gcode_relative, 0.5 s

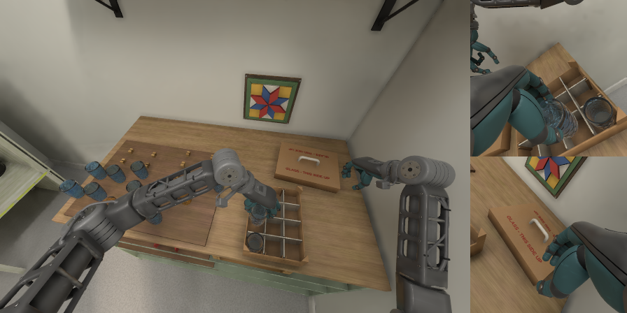R 665 -299 1035, 0 0 -100, 92 40 0, 34, tips 15 22 124, 23 71 125, 6 71 125, -10 41 67. L 478 -2 1025, 0 1 -100, -6 100 1, 46, tips 15 -14 124, 23 -76 125, 6 -76 125, -10 -43 56. Base. Camera 235 19 1573, 63 16 -76, 24 -97 0

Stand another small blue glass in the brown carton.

T1 G91 G1 X0.0 Y0.0 Z0.0 A0.0 B0.0 C0.0 S34.1
T2 G91 G1 X-0.1 Y-1.1 Z-54.8 A0.0 B0.0 C0.0 S31.5
